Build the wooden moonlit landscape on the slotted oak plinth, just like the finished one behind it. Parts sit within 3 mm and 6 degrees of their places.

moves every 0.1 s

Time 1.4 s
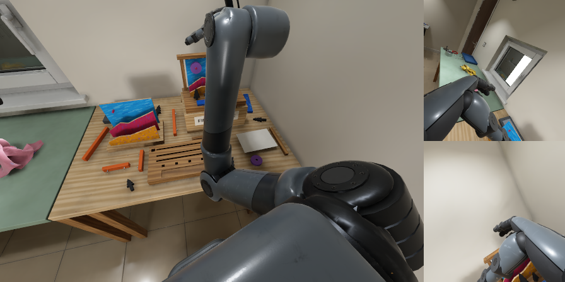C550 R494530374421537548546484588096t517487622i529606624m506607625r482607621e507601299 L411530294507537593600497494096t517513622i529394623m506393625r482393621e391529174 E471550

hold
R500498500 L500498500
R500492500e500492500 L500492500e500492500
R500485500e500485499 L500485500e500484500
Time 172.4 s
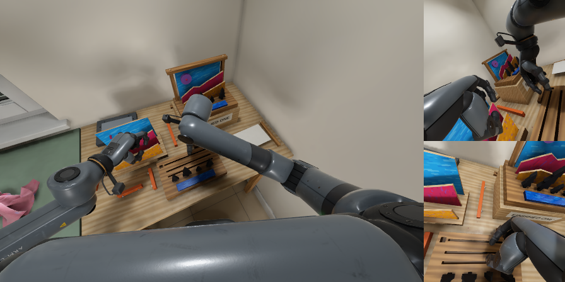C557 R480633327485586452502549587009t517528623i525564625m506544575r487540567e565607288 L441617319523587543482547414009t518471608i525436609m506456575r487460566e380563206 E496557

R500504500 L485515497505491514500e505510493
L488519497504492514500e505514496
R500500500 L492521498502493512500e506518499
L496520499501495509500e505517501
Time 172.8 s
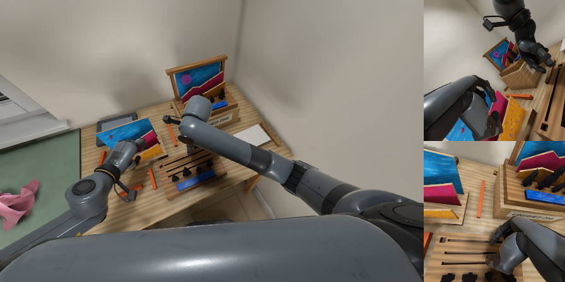C557 R480634327484586452503549587009t517528623i525564625m506544575r487540567e565607287 L435627318498587550483549414009t518471608i525436609m506456575r487460566e382570204 E496557

L498517500500497506500e504514502
L499511500500499503500e502508502
hold
hold
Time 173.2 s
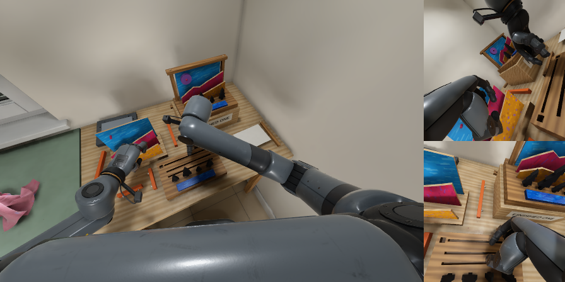C557 R480634327484586452503549587009t517528623i525564625m506544575r487540567e565607287 L434630318493586550482549414009t518471608i525436609m506456575r487460566e384573204 E496557

hold
hold
Rt507503501i501508501m500500502
Rt532518496i502526501m500504520r500499510
Rt548536482i506559488m500538548r500515539
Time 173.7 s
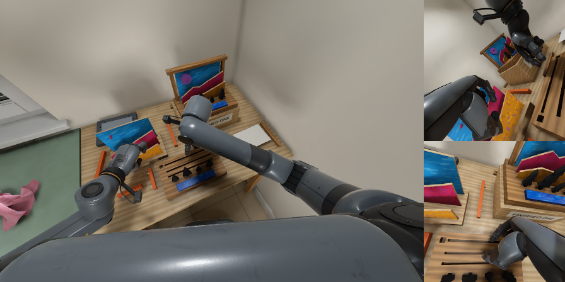C557 R480634327484586452503549587010t537537623i527581626m506544587r487539573e565607287 L434630318493586550483548414009t518471608i525436609m506456575r487460566e384573204 E496557

Rt543551466i506561478m500591536r496560551
Rt515556457i505545476m500599508r491601521
Rt493542467i502521484r492586495
Rt491521483m500525484
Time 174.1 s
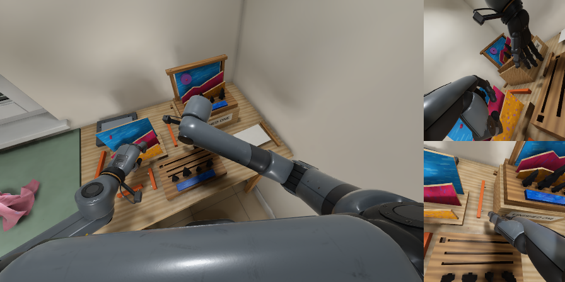C557 R480634327484586452503549587028t565597578i533637602m506645609r479635606e565607287 L434630318493586550483548414009t518471608i525436609m506456575r487460566e384573204 E496557

Rt494506496i500501500m500502498
Rt495496506i499493506m500465517r501486509
Rt490489513i498481514m500413507r506436516
Rt482483516i497477515m500400464r508403485
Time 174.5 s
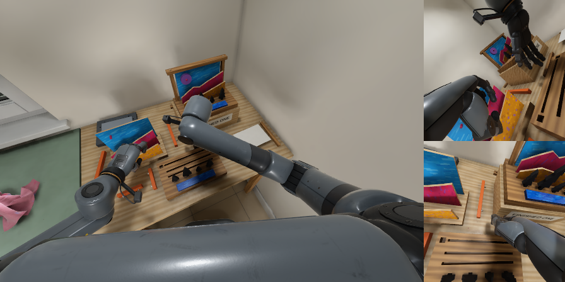C557 R480634327484586452503549587000t556593585i531626612m506584624r483598620e565607287 L434630318493586550483548414009t518471608i525436609m506456575r487460566e384573204 E496557

Rt479485512m500433443r506418451
Rt484489506m500477454r502460446
Rt490495501i499494503m500498484
Rt496496501m500500493
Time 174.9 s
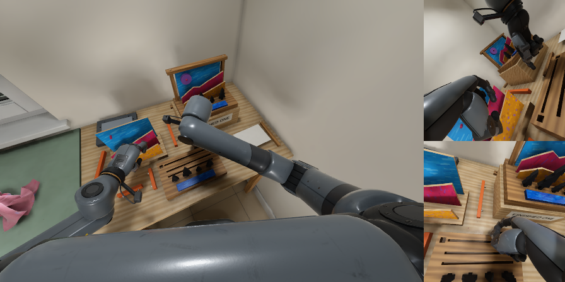C557 R480634327484586452503549587000t538580594i530613619m506540570r487536566e565607287 L434630318493586550483548414009t518471608i525436609m506456575r487460566e383573204 E496557

Rt498497501m500500495r500501494
R500506500
R500514500
R501519500
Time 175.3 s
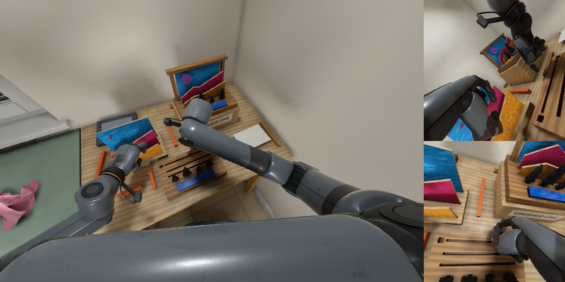C557 R480637327484586452503549587000t536577594i530610620m506540565r487537560e565608287 L434630318493586550483548414009t518471608i525436609m506456575r487460566e384573204 E496557

R500520500
R500519500
R500516500
R500513500
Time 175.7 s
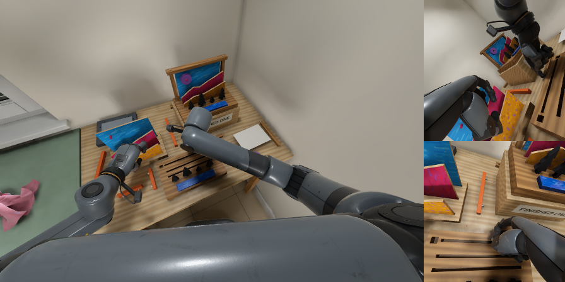C557 R480646327484586452503549587000t536577594i530610620m506540565r487537560e566609285 L434630318493586550483548414009t518471608i525436609m506456575r487460566e384573204 E496557

R500509500
R503505502
R507502504e508498501
R510500505
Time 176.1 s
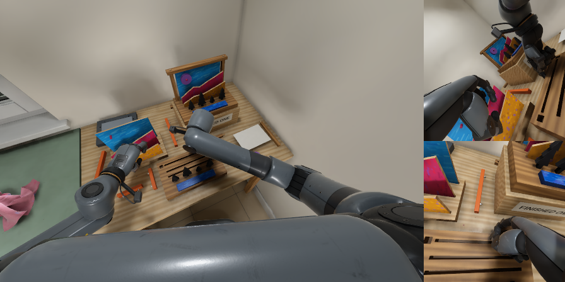C557 R482648328484586452503549587000t536577594i530610620m506540565r487537560e568609284 L434630318493586550483548414009t518471608i525436609m506456575r487460566e384573204 E496557

R510499505
R510500505
R509500505
R507499503
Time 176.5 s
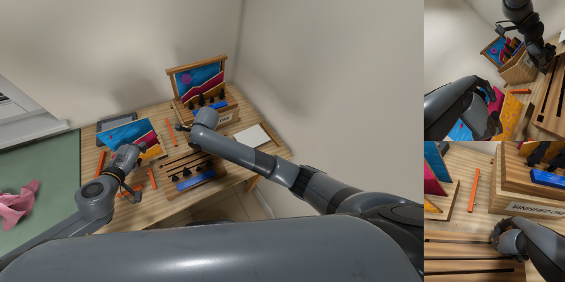C557 R486648330484586452503549587000t536577594i530610620m506540565r487537560e570608284 L434630318493586550483548414009t518471608i525436609m506456575r487460566e384573204 E496557

hold
R499498500
R497494499
R497489500500502500500
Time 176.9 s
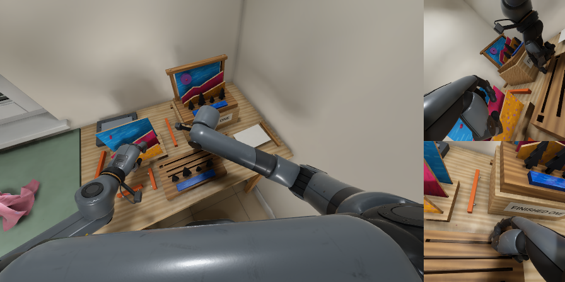C557 R486646330484586452503549587000t536577594i530610620m506540565r487537560e571608284 L434630318493586550483548414009t518471608i525436609m506456575r487460566e384573204 E496557

R499484502500506501500
R501481504500510501500
R502479505501513501500
R504480507501515501500
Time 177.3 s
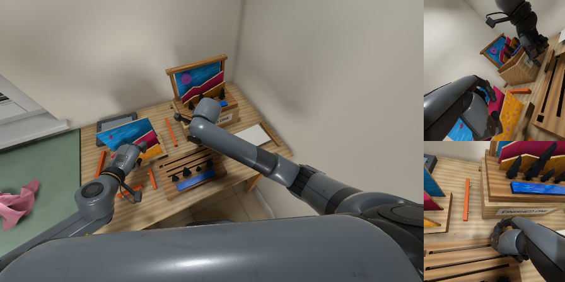C557 R486639332476586455514549586000t536577594i530610620m506540565r487537560e569608284 L434630318493586550482548414009t518471608i525436609m506456575r487460566e383573204 E496557

R506481508501516501500
R508484508501517501500
R510487509501518501500
R511489510502518501500
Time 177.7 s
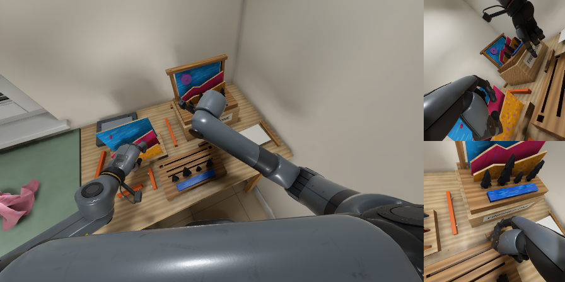C557 R490631336462586466538547579000t536577594i530610620m506540565r487537560e568609283 L434630318493586550483548414009t518471608i525436609m506456575r487460566e383573204 E496557

R512491511503517501500
R515494513503516500500e504500498
R518497515504516500500e506500498
R522507519506514499500e511500495
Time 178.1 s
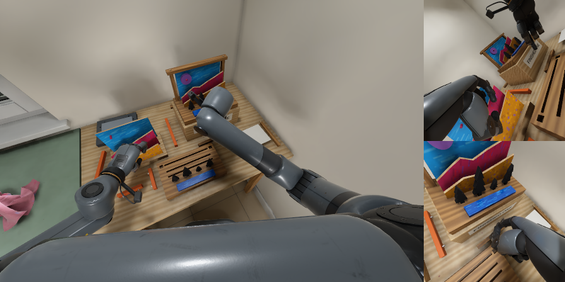C557 R496629343455587482556543571000t536577594i530610620m506540565r487537560e570610281 L434630318493586550483548414009t518471608i525436609m506456575r487460566e384573204 E496557

R526519522507509497500
R523527519507503495500
R515531512505499495500
R507527505503497496500
